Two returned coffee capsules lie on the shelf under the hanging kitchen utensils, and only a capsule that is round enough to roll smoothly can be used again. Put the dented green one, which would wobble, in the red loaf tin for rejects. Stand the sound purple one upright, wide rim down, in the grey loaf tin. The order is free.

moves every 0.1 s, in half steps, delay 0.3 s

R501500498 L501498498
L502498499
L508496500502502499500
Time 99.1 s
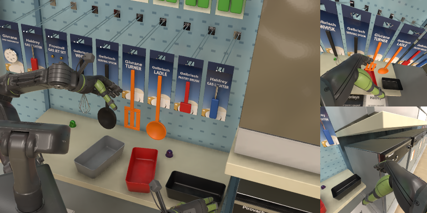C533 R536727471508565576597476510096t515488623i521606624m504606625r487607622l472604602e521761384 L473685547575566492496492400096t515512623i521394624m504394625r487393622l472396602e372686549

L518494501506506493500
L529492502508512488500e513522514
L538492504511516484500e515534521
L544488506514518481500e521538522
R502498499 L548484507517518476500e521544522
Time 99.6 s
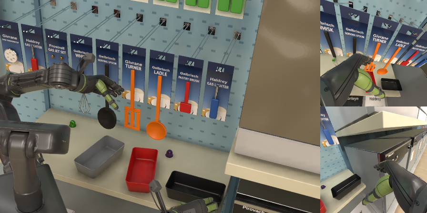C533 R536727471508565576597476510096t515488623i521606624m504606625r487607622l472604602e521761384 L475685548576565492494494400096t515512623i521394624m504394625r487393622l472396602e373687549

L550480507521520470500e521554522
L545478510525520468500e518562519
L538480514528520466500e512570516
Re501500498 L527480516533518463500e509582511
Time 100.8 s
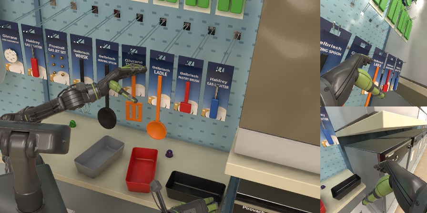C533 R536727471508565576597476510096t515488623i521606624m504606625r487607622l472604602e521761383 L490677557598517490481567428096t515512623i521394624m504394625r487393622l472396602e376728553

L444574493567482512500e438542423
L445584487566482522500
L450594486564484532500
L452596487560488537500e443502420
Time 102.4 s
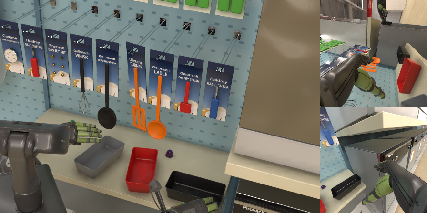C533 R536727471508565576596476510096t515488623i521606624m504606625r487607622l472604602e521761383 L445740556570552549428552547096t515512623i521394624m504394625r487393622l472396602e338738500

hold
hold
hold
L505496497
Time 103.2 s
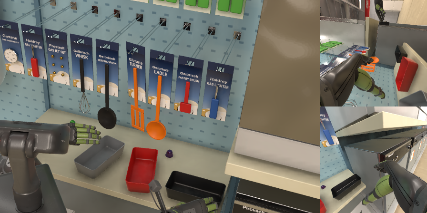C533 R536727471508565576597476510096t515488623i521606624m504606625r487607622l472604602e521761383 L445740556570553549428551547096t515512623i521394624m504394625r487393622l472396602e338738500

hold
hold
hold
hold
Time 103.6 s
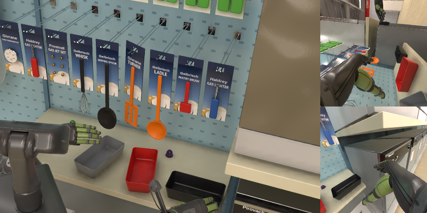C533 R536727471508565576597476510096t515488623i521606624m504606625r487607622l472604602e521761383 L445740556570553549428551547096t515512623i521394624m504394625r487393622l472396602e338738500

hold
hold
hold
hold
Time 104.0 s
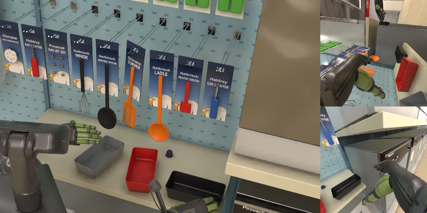C533 R536727471508565576597476510096t515488623i521606624m504606625r487607622l472604602e521761383 L445740556570553549428551547096t515512623i521394624m504394625r487393622l472396602e338738500

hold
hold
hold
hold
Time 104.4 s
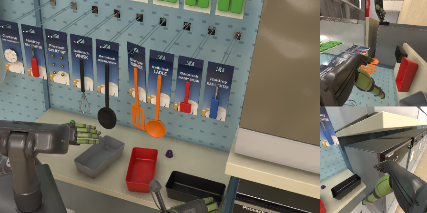C533 R536727471508565576597476510096t515488623i521606624m504606625r487607622l472604602e521761383 L445740556570553549428551547096t515512623i521394624m504394625r487393622l472396602e338738500

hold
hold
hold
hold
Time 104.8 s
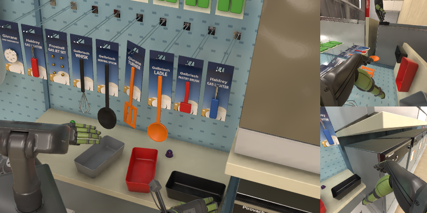C533 R536727471508565576597476510096t515488623i521606624m504606625r487607622l472604602e521761383 L445740556570553549428551547096t515512623i521394624m504394625r487393622l472396602e338738500

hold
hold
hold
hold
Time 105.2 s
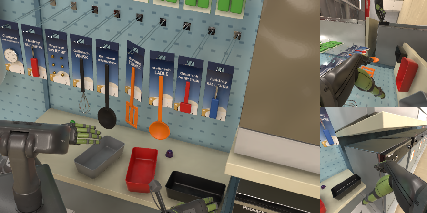C533 R536727471508565576597476510096t515488623i521606624m504606625r487607622l472604602e521761383 L445740556570553549428551547096t515512623i521394624m504394625r487393622l472396602e338738500

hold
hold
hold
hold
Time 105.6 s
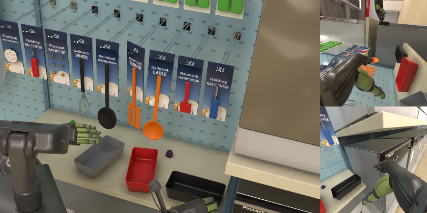C533 R536727471508565576597476510096t515488623i521606624m504606625r487607622l472604602e521761383 L445740556570553549428551547096t515512623i521394624m504394625r487393622l472396602e338738500

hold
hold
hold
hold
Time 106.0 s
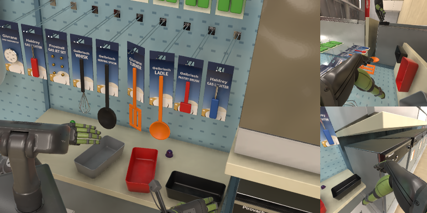C533 R536727471508565576597476510096t515488623i521606624m504606625r487607622l472604602e521761383 L445740556570553549428551547096t515512623i521394624m504394625r487393622l472396602e338738500

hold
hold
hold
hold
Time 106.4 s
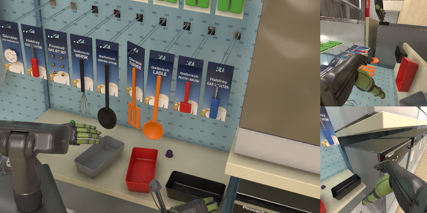C533 R536727471508565576597476510096t515488623i521606624m504606625r487607622l472604602e521761383 L445740556570553549428551547096t515512623i521394624m504394625r487393622l472396602e338738500

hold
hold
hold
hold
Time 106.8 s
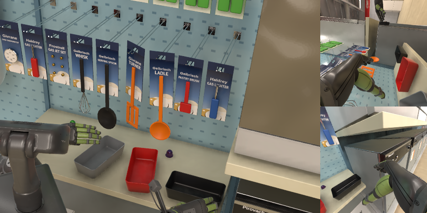C533 R536727471508565576597476510096t515488623i521606624m504606625r487607622l472604602e521761383 L445740556570553549428551547096t515512623i521394624m504394625r487393622l472396602e338738500

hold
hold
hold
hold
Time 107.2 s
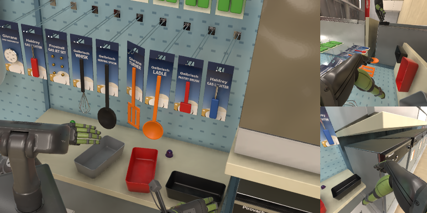C533 R536727471508565576597476510096t515488623i521606624m504606625r487607622l472604602e521761383 L445740556570553549428551547096t515512623i521394624m504394625r487393622l472396602e338738500

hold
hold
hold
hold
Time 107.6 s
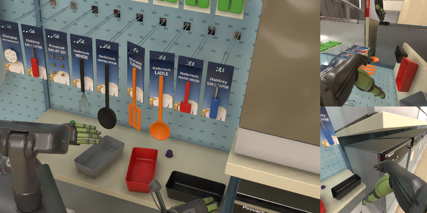C533 R536727471508565576597476510096t515488623i521606624m504606625r487607622l472604602e521761383 L445740556570553549428551547096t515512623i521394624m504394625r487393622l472396602e338738500

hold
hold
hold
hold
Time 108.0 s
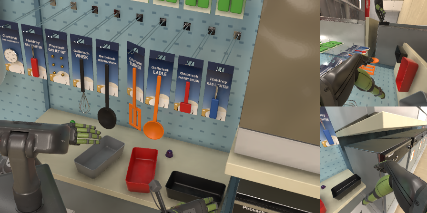C533 R536727471508565576597476510096t515488623i521606624m504606625r487607622l472604602e521761383 L445740556570553549428551547096t515512623i521394624m504394625r487393622l472396602e338738500

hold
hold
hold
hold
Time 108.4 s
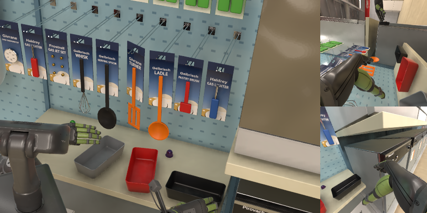C533 R536727471508565576597476510096t515488623i521606624m504606625r487607622l472604602e521761383 L445740556570553549428551547096t515512623i521394624m504394625r487393622l472396602e338738500

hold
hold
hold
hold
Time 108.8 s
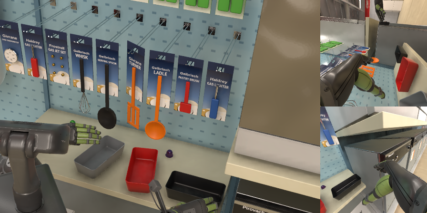C533 R536727471508565576597476510096t515488623i521606624m504606625r487607622l472604602e521761383 L445740556570553549428551547096t515512623i521394624m504394625r487393622l472396602e338738500

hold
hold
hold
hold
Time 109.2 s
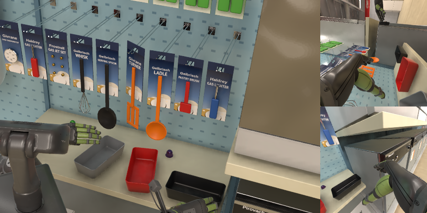C533 R536727471508565576597476510096t515488623i521606624m504606625r487607622l472604602e521761383 L445740556570553549428551547096t515512623i521394624m504394625r487393622l472396602e338738500

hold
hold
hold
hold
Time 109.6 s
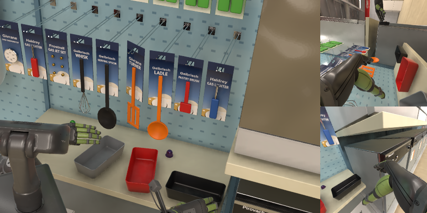C533 R536727471508565576597476510096t515488623i521606624m504606625r487607622l472604602e521761383 L445740556570553549428551547096t515512623i521394624m504394625r487393622l472396602e338738500

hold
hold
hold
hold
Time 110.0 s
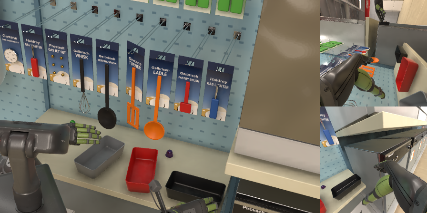C533 R536727471508565576597476510096t515488623i521606624m504606625r487607622l472604602e521761383 L445740556570553549428551547096t515512623i521394624m504394625r487393622l472396602e338738500

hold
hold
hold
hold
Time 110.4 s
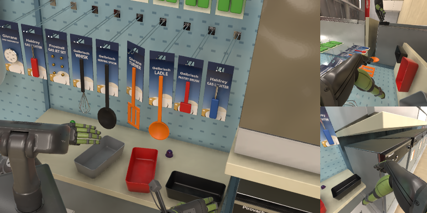C533 R536727471508565576597476510096t515488623i521606624m504606625r487607622l472604602e521761383 L445740556570553549428551547096t515512623i521394624m504394625r487393622l472396602e338738500

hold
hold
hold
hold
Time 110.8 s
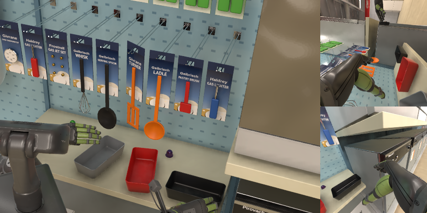C533 R536727471508565576597476510096t515488623i521606624m504606625r487607622l472604602e521761383 L445740556570553549428551547096t515512623i521394624m504394625r487393622l472396602e338738500

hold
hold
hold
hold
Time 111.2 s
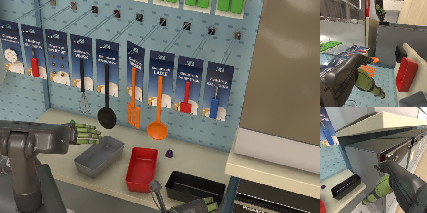C533 R536727471508565576597476510096t515488623i521606624m504606625r487607622l472604602e521761383 L445740556570553549428551547096t515512623i521394624m504394625r487393622l472396602e338738500

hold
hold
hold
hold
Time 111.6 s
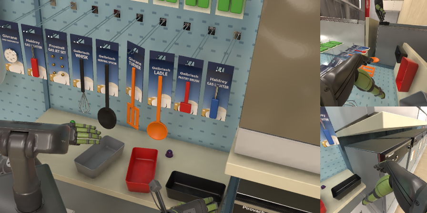C533 R536727471508565576597476510096t515488623i521606624m504606625r487607622l472604602e521761383 L445740556570553549428551547096t515512623i521394624m504394625r487393622l472396602e338738500

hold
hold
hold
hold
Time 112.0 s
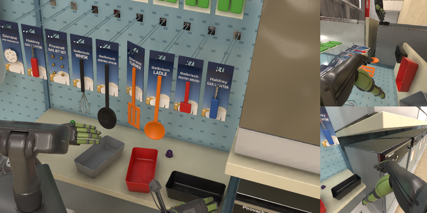C533 R536727471508565576597476510096t515488623i521606624m504606625r487607622l472604602e521761383 L445740556570553549428551547096t515512623i521394624m504394625r487393622l472396602e338738500

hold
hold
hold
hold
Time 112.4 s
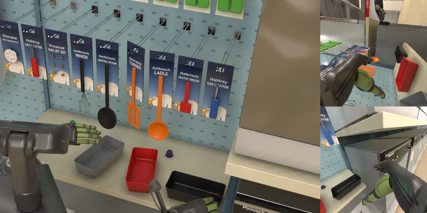C533 R536727471508565576597476510096t515488623i521606624m504606625r487607622l472604602e521761383 L445740556570553549428551547096t515512623i521394624m504394625r487393622l472396602e338738500

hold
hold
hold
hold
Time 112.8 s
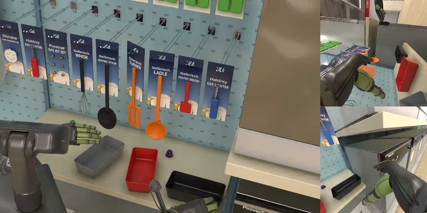C533 R536727471508565576597476510096t515488623i521606624m504606625r487607622l472604602e521761383 L445740556570553549428551547096t515512623i521394624m504394625r487393622l472396602e338738500

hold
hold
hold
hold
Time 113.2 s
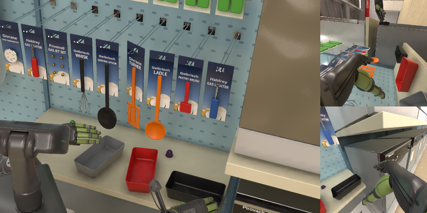C533 R536727471508565576597476510096t515488623i521606624m504606625r487607622l472604602e521761383 L445740556570553549428551547096t515512623i521394624m504394625r487393622l472396602e338738500

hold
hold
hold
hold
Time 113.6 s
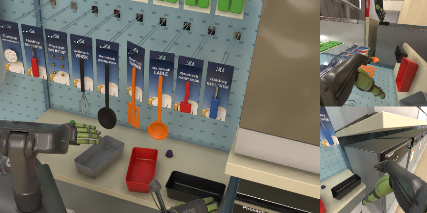C533 R536727471508565576597476510096t515488623i521606624m504606625r487607622l472604602e521761383 L445740556570553549428551547096t515512623i521394624m504394625r488393622l472396602e338738500

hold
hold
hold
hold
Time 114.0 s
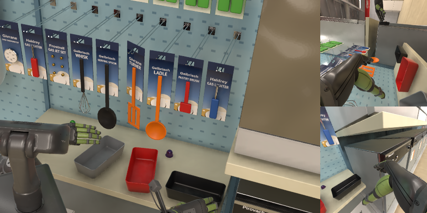C533 R536727471508565576597476510096t515488623i521606624m504606625r487607622l472604602e521761383 L445740556570553549428551547096t515512623i521394624m504394625r487393622l472396602e338738500

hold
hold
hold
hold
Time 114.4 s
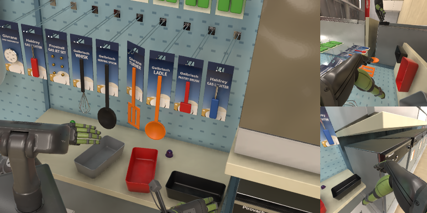C533 R536727471508565576597476510096t515488623i521606624m504606625r487607622l472604602e521761383 L445740556570553549428551547096t515512623i521394624m504394625r487393622l472396602e338738500

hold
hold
Li501500500r500513501l500503502
Li502500500m501500500r500540494l502524507
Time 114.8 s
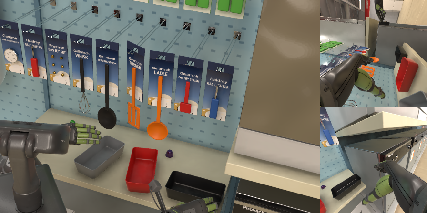C533 R536727471508565576597476510096t515488623i521606624m504606625r487607622l472604602e521761383 L445740556570553549428551547096t515512623i521394624m504394625r487393622l472396602e338738500

Li502500500m502500500r502560468l506556494
Lr503549451l507560465
Lr503522455l504535454
Ll501507468
